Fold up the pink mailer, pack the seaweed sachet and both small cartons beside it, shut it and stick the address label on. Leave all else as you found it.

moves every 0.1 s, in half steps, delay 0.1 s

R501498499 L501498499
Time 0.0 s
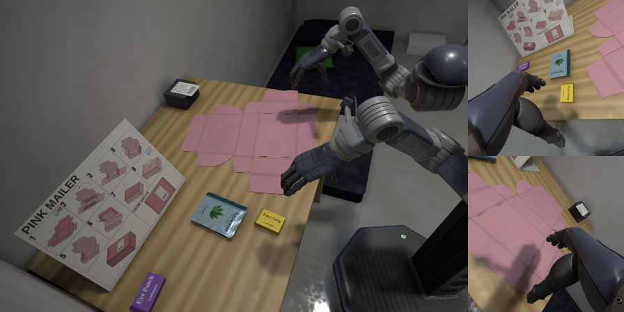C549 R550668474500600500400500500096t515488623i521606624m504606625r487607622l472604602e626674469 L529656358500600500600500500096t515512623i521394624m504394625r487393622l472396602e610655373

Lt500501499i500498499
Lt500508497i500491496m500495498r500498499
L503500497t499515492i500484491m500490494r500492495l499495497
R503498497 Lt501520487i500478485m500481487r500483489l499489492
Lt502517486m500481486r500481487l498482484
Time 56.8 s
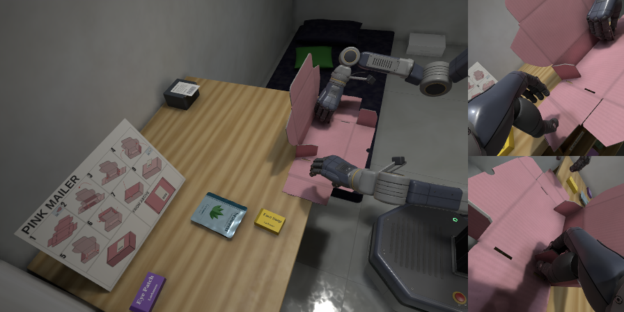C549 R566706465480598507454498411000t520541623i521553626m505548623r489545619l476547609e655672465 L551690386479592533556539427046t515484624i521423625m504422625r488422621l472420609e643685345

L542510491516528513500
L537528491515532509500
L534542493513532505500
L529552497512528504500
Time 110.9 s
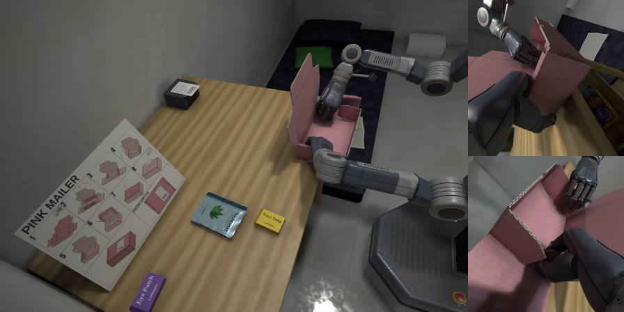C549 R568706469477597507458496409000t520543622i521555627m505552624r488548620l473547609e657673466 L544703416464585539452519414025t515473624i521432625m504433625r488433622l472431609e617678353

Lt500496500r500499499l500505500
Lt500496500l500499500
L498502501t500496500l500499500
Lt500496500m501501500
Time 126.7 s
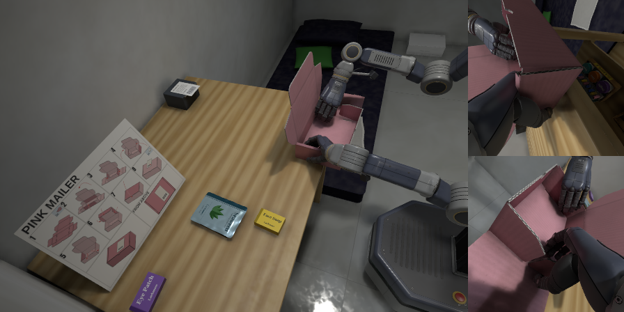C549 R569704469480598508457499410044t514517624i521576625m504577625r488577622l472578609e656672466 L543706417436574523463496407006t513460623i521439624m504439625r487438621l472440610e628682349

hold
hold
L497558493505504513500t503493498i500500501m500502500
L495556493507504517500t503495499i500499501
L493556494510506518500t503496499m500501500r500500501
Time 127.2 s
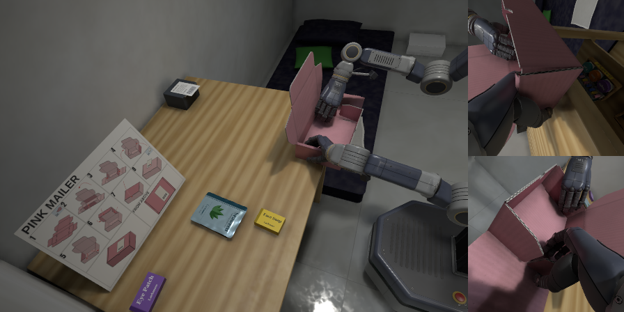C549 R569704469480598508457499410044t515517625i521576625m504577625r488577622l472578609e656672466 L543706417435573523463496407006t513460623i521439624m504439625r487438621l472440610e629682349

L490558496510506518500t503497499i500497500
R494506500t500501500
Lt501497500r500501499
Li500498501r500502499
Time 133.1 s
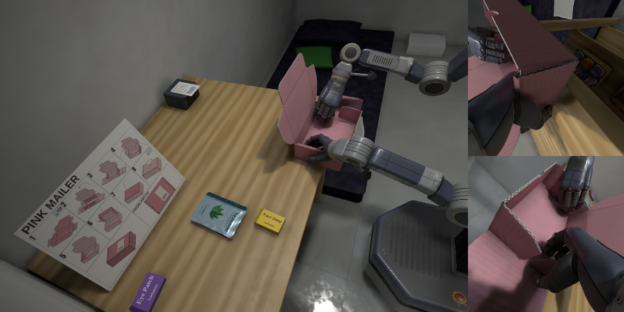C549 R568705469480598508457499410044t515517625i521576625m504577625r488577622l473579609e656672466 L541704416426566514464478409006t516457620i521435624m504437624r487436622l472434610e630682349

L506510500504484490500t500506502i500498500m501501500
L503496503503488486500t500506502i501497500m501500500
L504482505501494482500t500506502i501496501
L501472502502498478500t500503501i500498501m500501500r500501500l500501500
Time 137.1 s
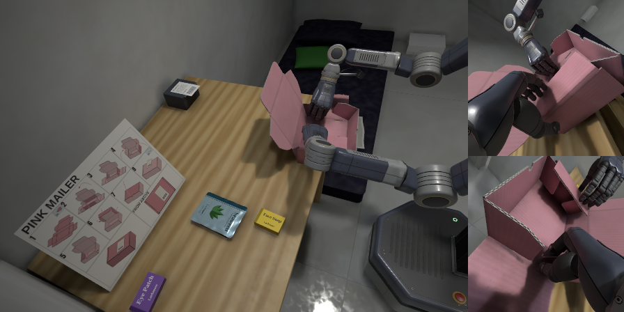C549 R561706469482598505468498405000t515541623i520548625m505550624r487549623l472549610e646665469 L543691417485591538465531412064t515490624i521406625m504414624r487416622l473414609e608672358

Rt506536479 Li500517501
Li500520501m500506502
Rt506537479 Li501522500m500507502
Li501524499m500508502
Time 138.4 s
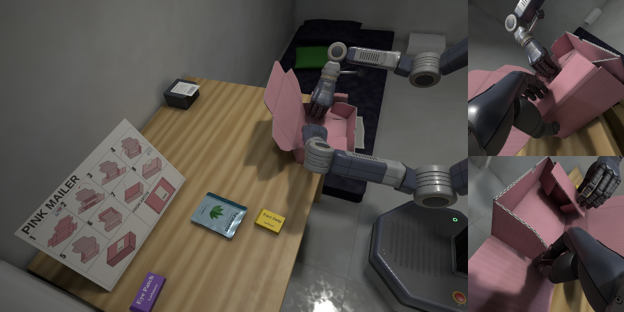C549 R561704470481598506468499405000t514536624i520548625m504551624r487551623l472552610e646665470 L544690419485591539465533412056t515490624i521417625m504421626r487416622l473414609e609673358

R494474502t501486500i500519501m500514501r500517499l500522500 L506484489m500497499
R498486501502500504500t501485499i500516500m500514501r501518498l501519499 L505484485488500503500i501515497m500493499
Rt500492500i500511500r502510499l501509499 L501480482i501502500
Rt500501500m500504501r501503500l500501499 L501474482494500502500i501494502
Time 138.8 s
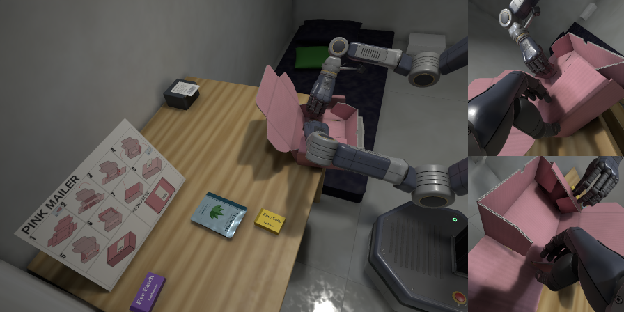C549 R559700470477597507469499405028t515522624i520566626m504566624r487569621l473572609e647665470 L544686416484593533466526410046t515491624i521441621m504419625r487416622l473414609e608672358

R504500498 L503478486494498502500i501487503
Li500483503
L501498497i500483502
Li499485501
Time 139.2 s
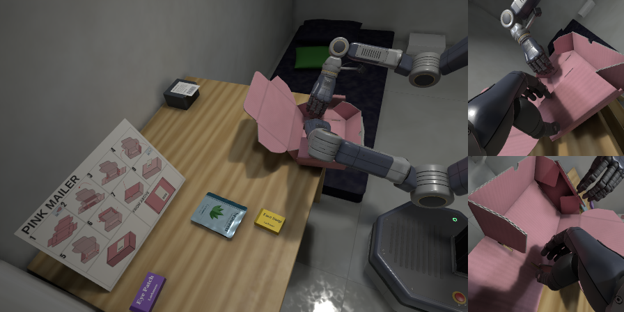C549 R560700470477597507468499405027t515525624i521568625m504568625r487569622l472571609e647665470 L544683414483594530466523409053t515490624i522426625m504417625r487416622l473414609e607672358

Li499489500
Li499497500
Li500501500
R504498498 L504498498
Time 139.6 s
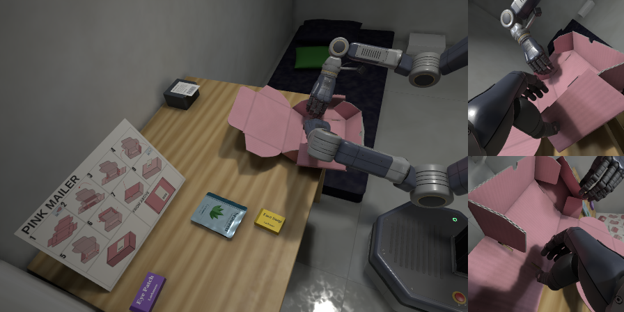C549 R560700470477597507468499405027t515525624i521568625m504568625r487569622l472571609e647665470 L544683414483594530466523409059t515490624i521414625m504417625r487416622l473414609e607671358

R508496499 L505498496i500502500
hold
R504498498
hold
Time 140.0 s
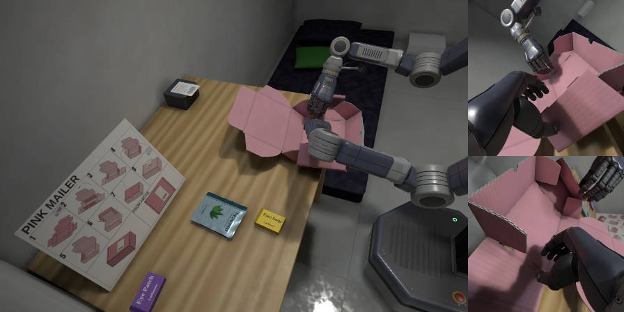C549 R560699470477597507468499405027t515525624i521568625m504568625r487569622l472571609e648666470 L544682413483594530466523409058t515490624i521417625m504417625r487416622l473414609e607672358

hold
R492492501501500502500 L508472492510492494500t500495500i500505500m500505500r500505500l500504500
R481484506500498504500 L517448489518482486500
R478482505500496506500 L530454490518476486500t500495500i500505500m500505500r500505500l500504500
R478484505503496507500 L545470494519474488500t500496500m500501500l500502500
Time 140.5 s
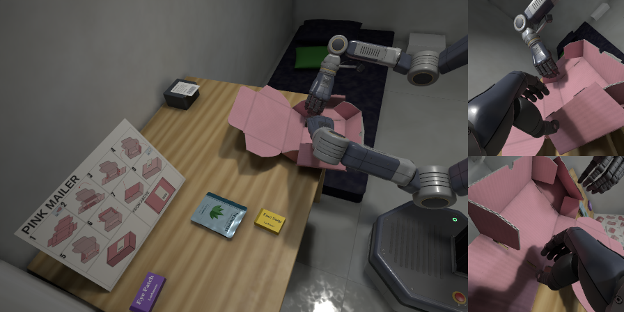C549 R557697471475596507469499405027t515525624i521568625m504568625r487569622l472571609e646664471 L547675412486592537477533409050t515486624i521421625m504421625r487420622l473418609e608673358

R478482505503496507500 L558482500519474488500t501486498i500507499m500503499
R481484506502496506500 L567490505519472488500t500496500i500503500m500501500
R488490503 L570494506520472490500t499502500i500499500
L570496506520472490500t499507501
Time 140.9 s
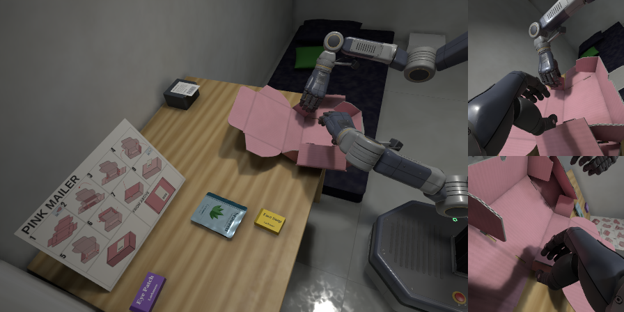C549 R552694473470595508472499404027t515525624i521568625m504568625r487569622l472571609e642660472 L560672413485587547500547412038t516477624i521426625m504423625r487422622l473420609e623680354

R502498499 L570504517515474489500
L571512529512478493500
L573524546508482494500
L573534556507484495500
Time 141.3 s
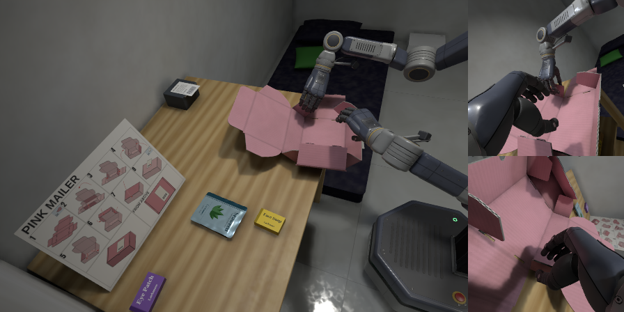C549 R552694473470595508472499404027t515525624i521568625m504568625r487569622l472571609e642660472 L575673418481583553519556419045t515483625i521423625m504423625r487422622l473420609e644684343

L574538563506484498500
L574538563506484498500
L571536562506484498500
L561536559504486498500
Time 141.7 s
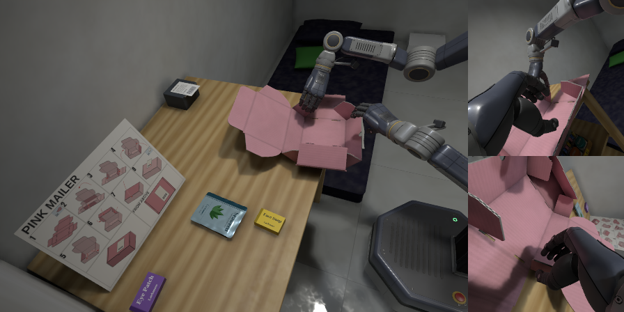C549 R552694473470595508472499404027t515525624i521568625m504568625r487569622l472571609e642660472 L591682432477582553531558424045t515483625i521423625m504423625r487422622l473420609e655683330

L526538548504492498500
L487542536
L467544531
L468542526
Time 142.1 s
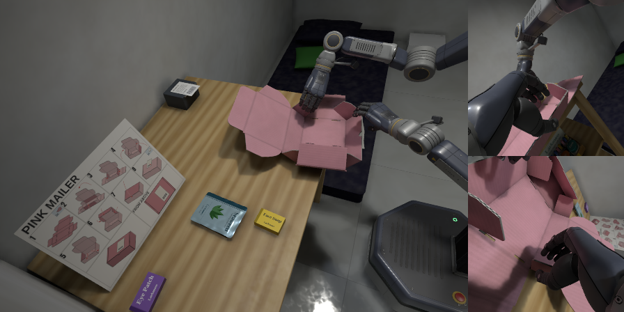C549 R552694473470595508472499404027t515525624i521568625m504568625r487569622l472571609e642660472 L594691442475581553535559427045t515483625i521423625m504423625r487422622l473420609e653683330

L482524514
hold
hold
hold
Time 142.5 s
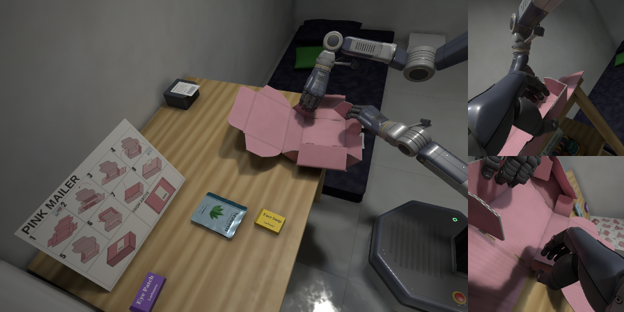C549 R552694473470595508472499404027t515525624i521568625m504568625r487569622l472571609e642660472 L590695445475581553535559427045t515483625i521423625m504423625r487422622l473420609e651684333

hold
Rt500504500i500495500m500495500r500495500l500495500
hold
Rt500504500i500494500m500495500r500495500l500495500
Rt500503500i500494500m500495500r500495500l500495500
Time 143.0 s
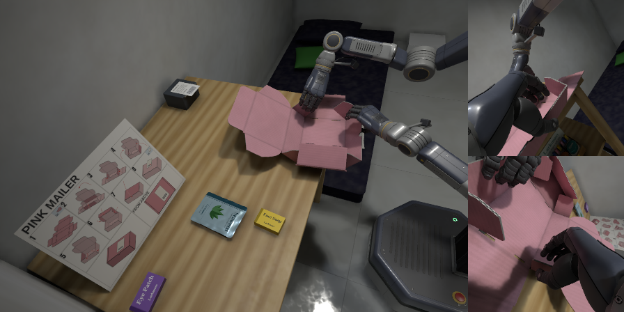C549 R552694473470595508472499404021t515528624i521564626m504565625r487566622l472568609e642660472 L590695445475581553535559427045t515483625i521423625m504423625r487422622l473420609e651684333

Rt500503500i500494500m500495500r500495500l500495500
Rt500503501i500494500m500495500r500494500l500495500
Rt500503501i500494500m500495500r500494500l500495500
Rt500504500i500494500m500495500r500494500l500495500
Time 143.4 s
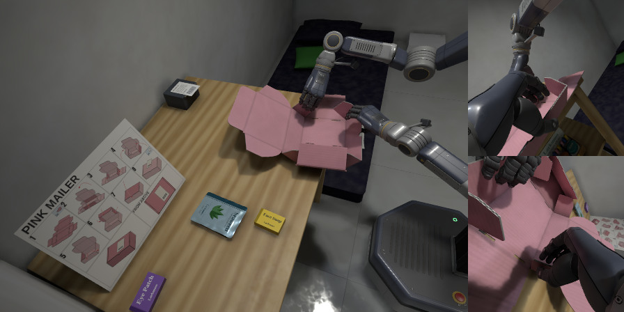C549 R552694473470595508472499404011t515532624i521557626m504559625r487560622l472562609e642660472 L590695445475581553535559427045t515483625i521423625m504423625r487422622l473420609e651684333

Rt500506500i500495500m500494500r500494500l500495500
Rt499507500m500495500r500495500l500495500
Rl500496500
Rt500508497i500493498m501498499r500495499l500493500
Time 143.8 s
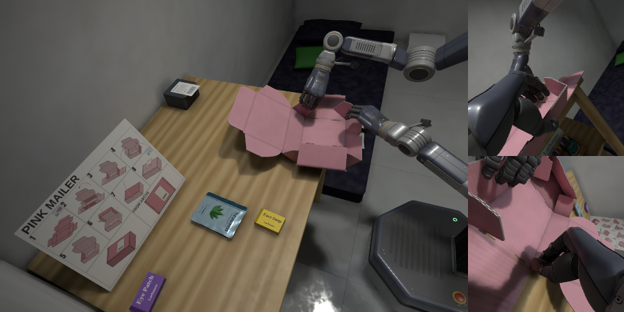C549 R552694473470595508472499404001t515536625i521552626m504553626r487553622l472556609e642660472 L590695445475581553535559427045t515483625i521423625m504423625r487422622l473420609e651684333

Rt503523490i499486494m501494496r501496498
Rt505536481i498479490m501490494r501494497
Rt506539478i498478489m501490494r501493497
Ri498477488m501489494r501495497
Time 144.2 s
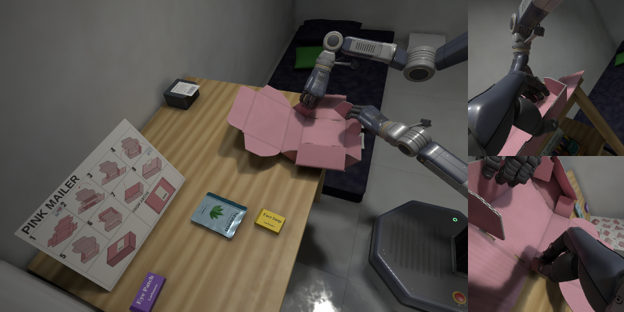C549 R552694473470595508472499404000t515538624i521550626m504551625r487551622l472549609e642660472 L590695445475581553535559427045t515483625i521423625m504423625r487422622l473420609e651684333

R507500497i497476488r501495498
R517506493499500498500t504537479i497475487
R524512490498500496500
R526518489498500494500
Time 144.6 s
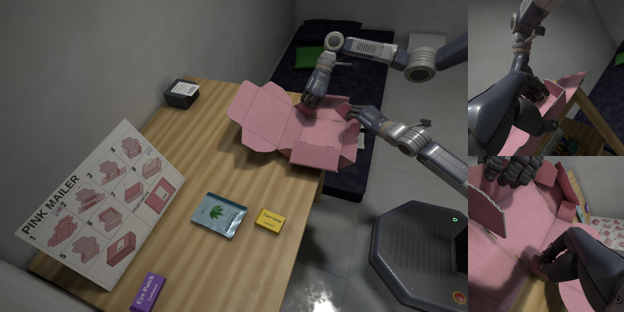C549 R554695472471595508472499404000t516539624i521551626m506551625r488549621l472549609e643661472 L590695445475581553535559427045t515483625i521423625m504423625r487422622l473420609e651684333

R526524489497500493500
R523530488498500490500 L500500500
R521536489498500490500
R518538490498500490500
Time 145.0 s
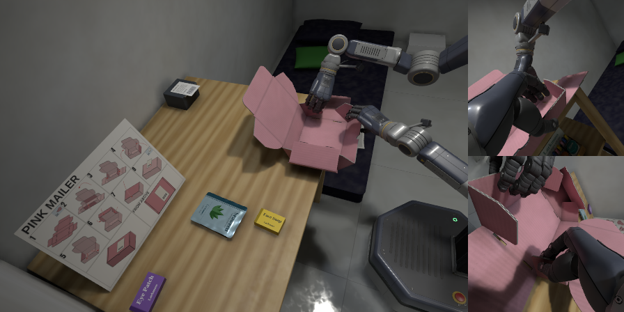C549 R558698470474596507472499404000t516539624i522551626m506550624r488548621l472549609e646664470 L590695445475581553535559427045t515483625i521423625m504423625r487422622l473420609e650684333

R512540493498500490500i497474486m499491496
R507540495498500490500
R504540498498500490500
R502540499496500491500
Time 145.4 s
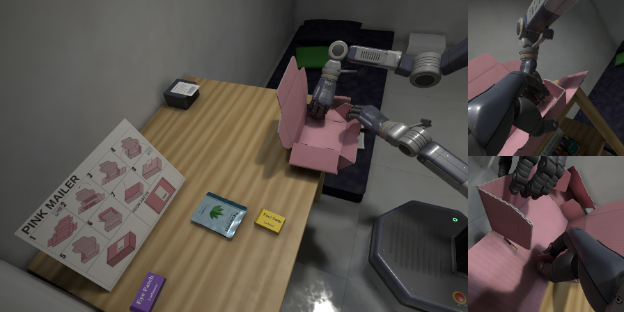C549 R561704469479598506472499404000t517540624i521552626m505550624r488548621l472549609e646665469 L590695445475581553535559427045t515483625i521423625m504423625r487422622l473420609e650684334

R502542499i498474487
hold
hold
L481500491497510499500
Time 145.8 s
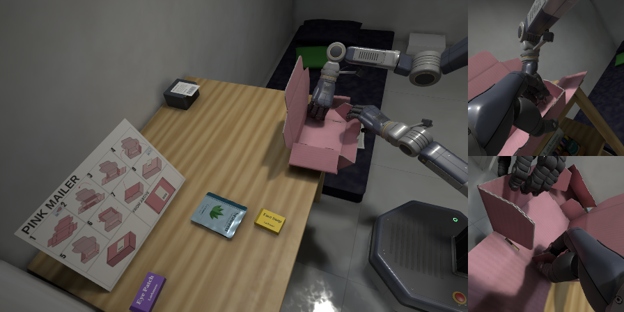C549 R561704469480598504472498404000t517540623i521552626m505550624r488547620l472549609e645664470 L591695445475581553535559427045t515483625i521423625m504423625r487422622l473420609e650684334

R504540500500500494500 L465494484497520499500
L460482493502516499500
L462478507
L460482514500502500500
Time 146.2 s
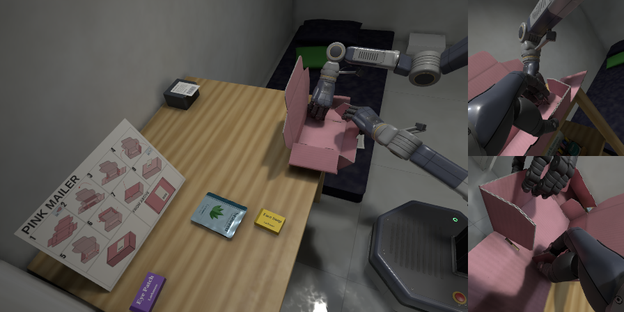C549 R561704469480598504472499404000t517541623i521552626m505550624r488547620l472549609e645664470 L586693443480581555528559424046t516484625i521423625m504423625r487422622l473420609e649684337

L460486512
L465492495
R504540498 L476498473t497498499
R506540498504502505500 L480500463t496498499
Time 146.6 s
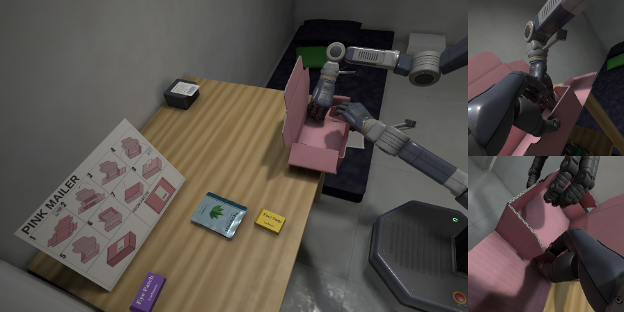C549 R561704469480598504472498404000t517541623i521552626m505550624r488547620l472549609e645664470 L579690444481581556527559424047t518485625i521423625m504423625r487422622l473420609e644684342

R509540496508504518500 L479502461t495498499
R514538496508506525500 L481502460
R514538496509506527500 L481502460t495498500
R513536495511504526500 L487502473
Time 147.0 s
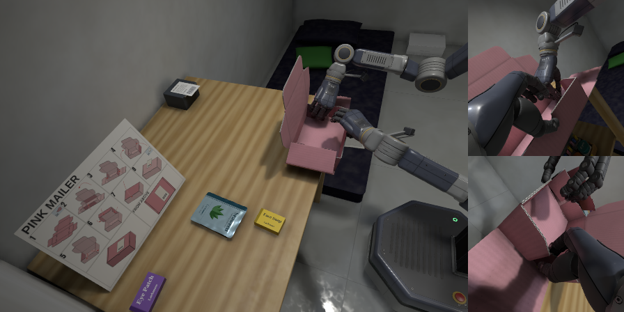C549 R561704468466594509470499405000t516541623i520553626m505551625r488548621l472549609e653670467 L575690436481581556527559424046t516484624i521423625m504423625r487422622l473420609e647684340

R513534495511504526500
R513534495510504528500 Lt495499500
R515532494510506528500
R515530494510506528500r501495497l501498499
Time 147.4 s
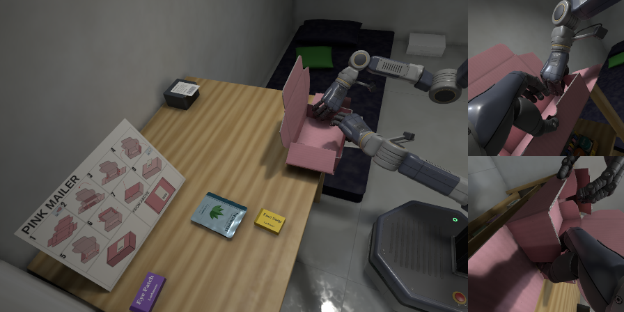C549 R562705468446582518466498406000t515541623i520553626m505551626r487550622l472549609e664678459 L574690432481581556527559424045t516483624i521423625m504423625r487422622l473420609e647684340

R514528492509504527500
R512524493507502517500 Lt496500499
R508522494502500506500
Lt499501499
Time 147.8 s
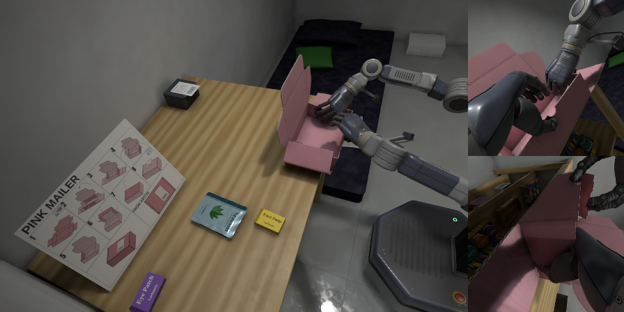C549 R562705468432569525463498407000t514541623i520552626m505552626r487550622l471550609e673682452 L573690432481581556527559424045t513483624i521423625m504423625r487422622l473420609e647684340

Lt500501500
L501500497t501501500i500502500m500502500r500503500l500501500
L503498475501504502500t502500501i500511500m500511500r500511500l500510500
L506494446500508500500t502500501i500512500m500512500r500512500l500511500
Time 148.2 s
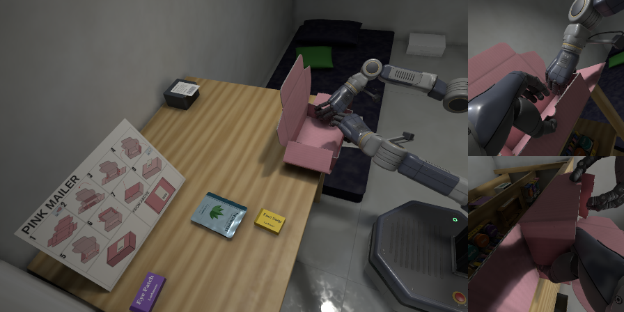C549 R562705468433569525463498407000t514541623i520552626m505552626r487550622l471550609e673682452 L573690432481581555527559424046t513484624i521423625m504423625r487422622l473420609e647684340

L505494433500512500500i500512500m500512500r500512500l500510500
L501494428500512500500t502490499i500502499m500500499r500504500l500505500
L489498420501512502500t501498500i500501500m500501500r500502500l500502500
L474500411502514504500t500491500i500502500m500502500r500501500l500504500
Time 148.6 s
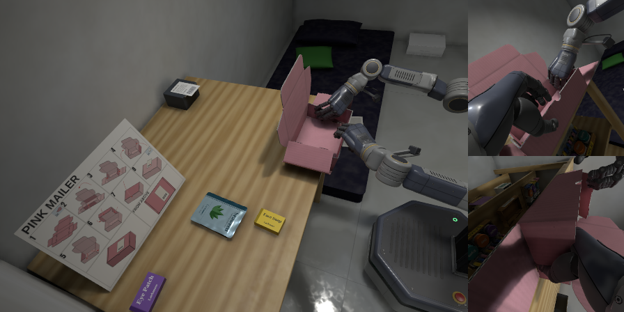C549 R562705468433569525463498407000t514541623i520552626m505552626r487550622l471550609e673682452 L574689418484581557521559422031t515482625i521436625m504436625r487436622l473432610e651684338

L465502406502516504500t500495500i500501500m500501500
L463502405500514504500t501479495i500509497m500505498
L463502405500514504500t500495500i500501500m500501500
L462502408502516506500t500498501
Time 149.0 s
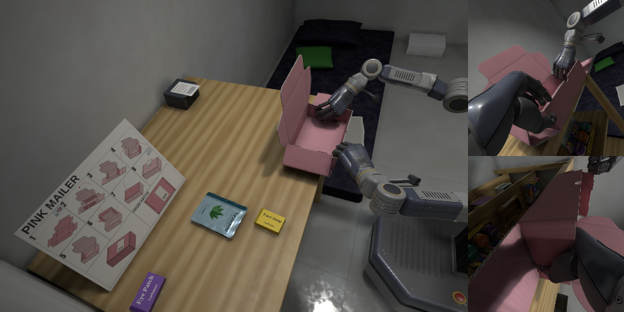C549 R562705468433569525463498407000t514541623i520552626m505552626r487550622l471550609e673682452 L567689398487579559511561421019t515471624i521438624m504437625r487437622l473435610e646684343

L453510433500520506500t500496499i500501500m500501500e410488529
L442520465499526509500t502477491i499512496m500507497l500501499e396480526
L435526490500530511500t500501501i500499501m500500501l500500499e390470515
L433528500501532513500t499508503l500499500
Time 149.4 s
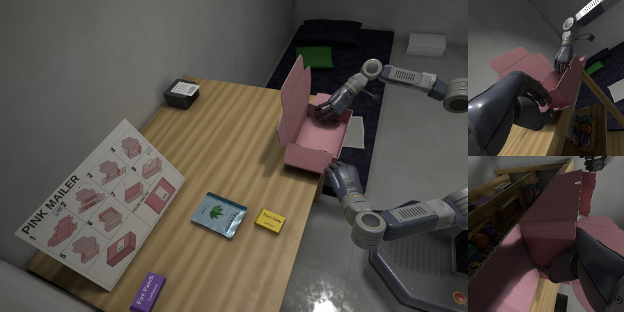C549 R562705468433569525463498407000t514541623i520552626m505552626r487550622l471550609e673682452 L557692383492578562495562422004t516461621i521443623m504440624r487437622l473436609e627682348

L432522518500530515500m500496502
L432516535501528517500
L446510548502522514500
L463504557501514513500
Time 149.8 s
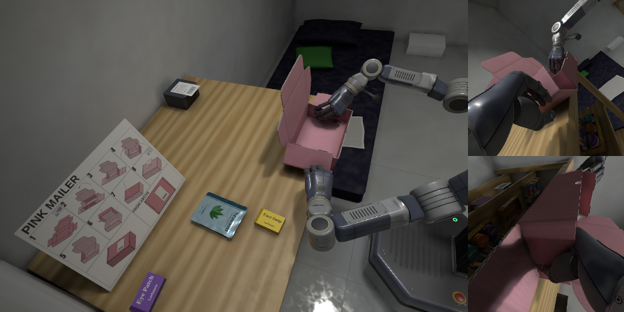C549 R562705468433569525463498407000t514541623i520552626m505552626r487550622l471550609e673682452 L541697387499576565470561427015t515468624i521438626m504438625r487437622l473435609e604672348

L485500554
L503494549499502503500
L512494545
L514494544m500499500
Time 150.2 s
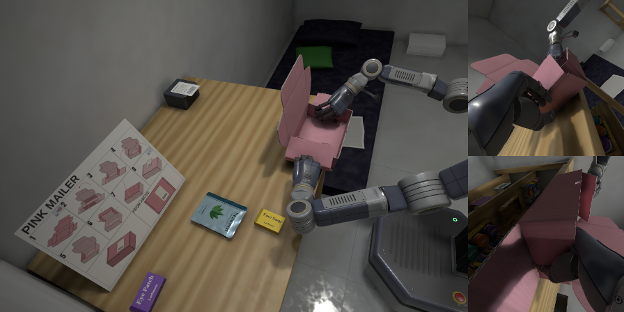C549 R562705468433569525463498407000t514541623i520552626m505552626r487550622l471550609e673682452 L537697398499576565462560430015t515468624i521438626m504439625r487437622l473435609e598667351

L508492536
L500486522498504501500
L496480510498506501500
L497478508498506501500
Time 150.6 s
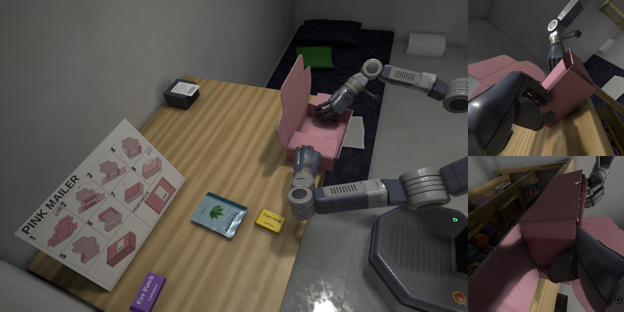C549 R562705468433569525463498407000t514541623i520552626m505552626r487550622l471550609e673682452 L538694405500576565460559430015t515468624i521438626m504438625r487437622l473435609e599667354

L495478509498506501500
L496478510498506501500i500498500
L502486514498506501500
L509496522498508501500i500497500
